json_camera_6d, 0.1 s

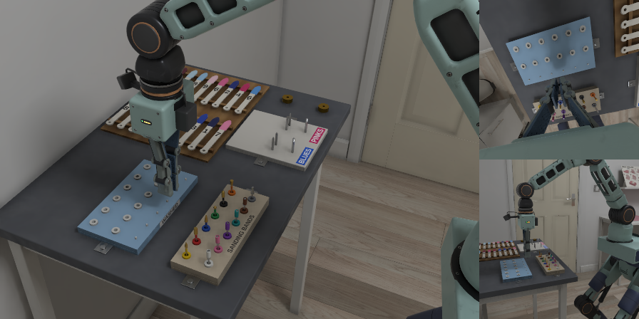R -122 39 935, -3 79 62, 42 -55 72, 6. Base. Camera 686, 2 -79 -61
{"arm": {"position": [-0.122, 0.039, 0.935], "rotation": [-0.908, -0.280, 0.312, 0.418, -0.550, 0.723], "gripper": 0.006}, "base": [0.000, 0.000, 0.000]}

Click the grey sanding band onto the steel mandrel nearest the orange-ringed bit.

{"arm": {"position": [-0.075, 0.031, 0.939], "rotation": [-0.909, -0.274, 0.315, 0.417, -0.550, 0.724], "gripper": 0.000}, "base": [0.000, 0.000, 0.000]}
